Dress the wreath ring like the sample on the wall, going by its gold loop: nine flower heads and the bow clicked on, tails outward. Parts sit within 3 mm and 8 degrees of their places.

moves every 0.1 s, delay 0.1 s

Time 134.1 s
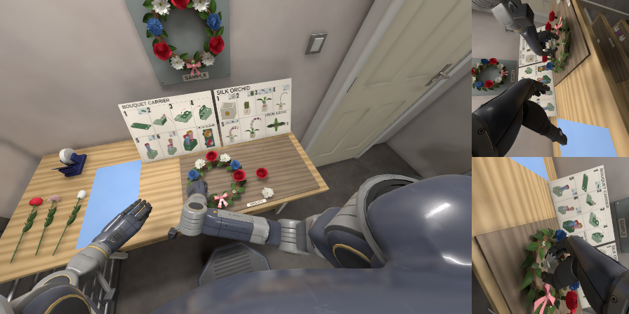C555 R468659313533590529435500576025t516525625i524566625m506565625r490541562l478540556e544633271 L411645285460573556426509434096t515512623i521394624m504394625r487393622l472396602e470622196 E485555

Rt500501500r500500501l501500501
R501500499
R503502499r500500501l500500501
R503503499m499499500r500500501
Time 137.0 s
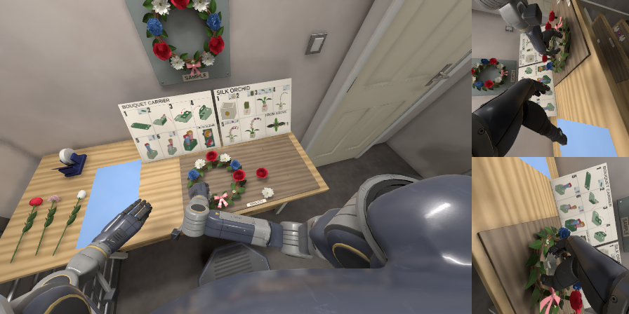C555 R469662313533590529435500576045t515516625i524576626m506576626r490540564l479539557e545634269 L411645285460573556426509434096t515512623i521394624m504394625r487393622l472396602e469622196 E485555

Rr500500502l500500502
hold
hold
hold
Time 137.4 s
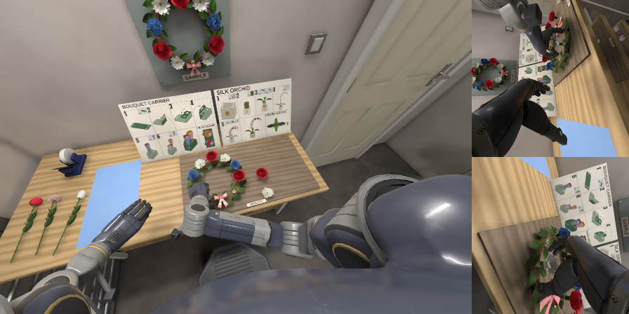C555 R469662313533590529435500576074t515502624i524591625m506591625r490540566l479539560e545634269 L411645285460573556426509434096t515512623i521394624m504394625r487393622l472396602e469622196 E485555

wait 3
R501486499
R504473500
R517472501
R534478503501500498500
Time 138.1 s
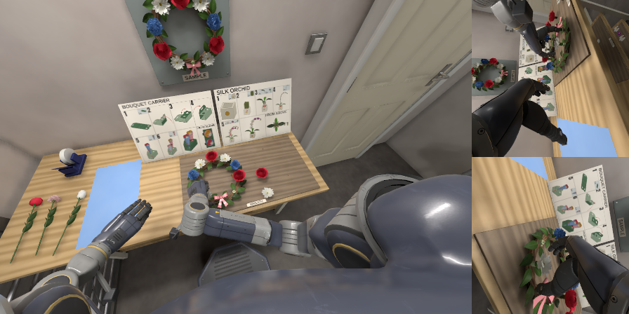C555 R470656313533590529435500576074t515502624i524591625m506591625r490540566l479539560e545633270 L411645285460573556426509434096t515512623i521394624m504394625r487393622l472396602e470622196 E485555

R546487504502500497500
R552494505503500497500
R555498505504501496500
R555500505504500495500
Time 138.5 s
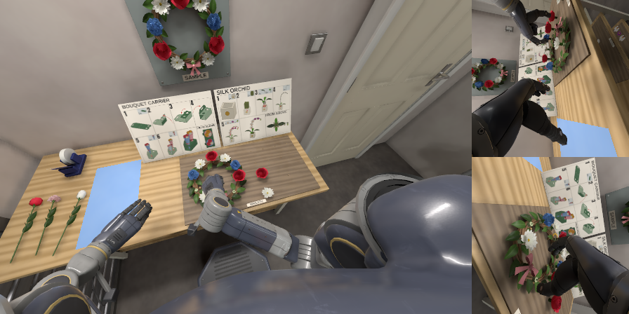C555 R488650315536588531435500576074t515502624i524591625m506591625r490540566l479539560e555634255 L411645285460573556426509434096t515512623i521394624m504394625r487393622l472396602e469622196 E485555

R554501505504500495500
R553501506504500495500
R553502506504500496500
R552504505504500496500
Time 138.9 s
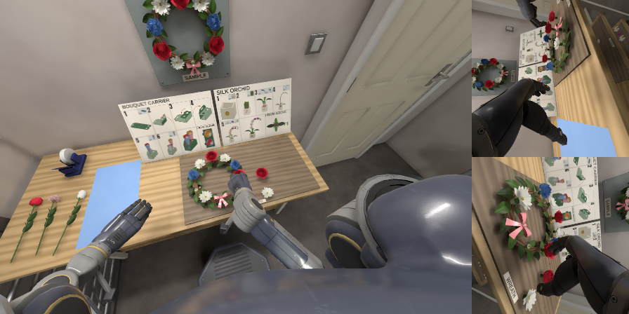C555 R515650318542583537435500576074t515502624i524591625m506591625r490540566l479539560e567624227 L411645285460573556426509434096t515512623i521394624m504394625r487393622l472396602e469622197 E485555

R547507505503500496500
R540509504502500497500
R528512503
R516513502501501499500
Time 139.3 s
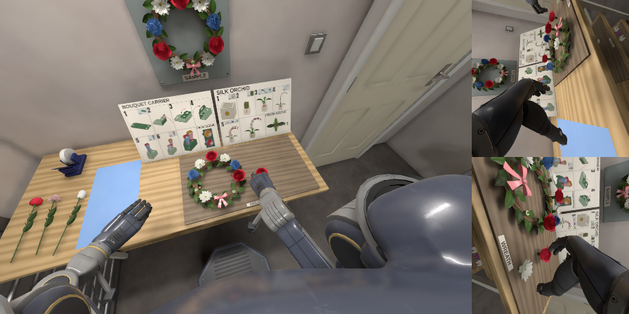C555 R534653321546580540435500576074t515502624i524591625m506591625r490540566l479539560e571616217 L411645285460573556426509434096t515512623i521394624m504394625r487393622l472396602e469622197 E485555

R507509500
hold
hold
hold
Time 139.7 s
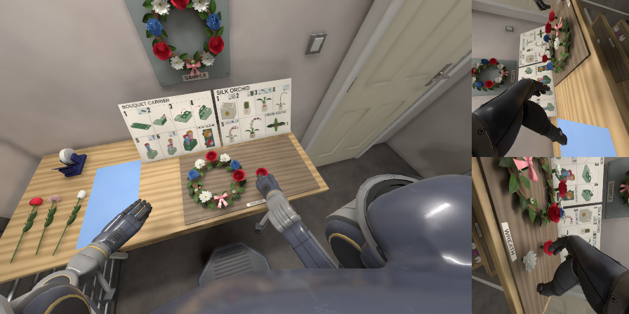C555 R537656321547579540435500576074t515502624i524591625m506591625r490540566l479539560e571615216 L411645285460573556426509434096t515512623i521394624m504394625r487393622l472396602e469622197 E485555

R500500500
R500502500499500501500
R500510501496500505500
R500519501492500509500
R500524501491499511500
